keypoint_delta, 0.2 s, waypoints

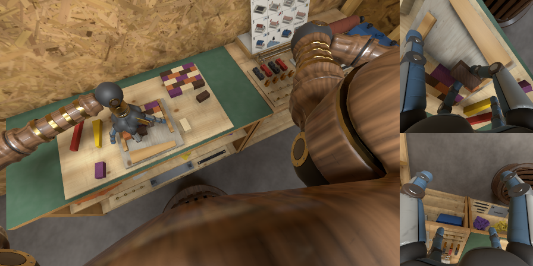R 680 609 246, 0 100 0, -100 0 10, 195, tips 0 -110 179, 109 0 179, 0 109 179, -109 0 179. L -291 739 347, 0 100 0, 42 0 -91, 30, tips 0 25 179, 129 0 171, 0 -24 179, -117 0 177. Base. Camera 836, 0 91 42, 100 0 0

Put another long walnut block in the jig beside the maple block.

R500500500t500500500i500500500r500500500 L499507499493499514505499488t500490495i501500499m500514493r502500501 B500500500
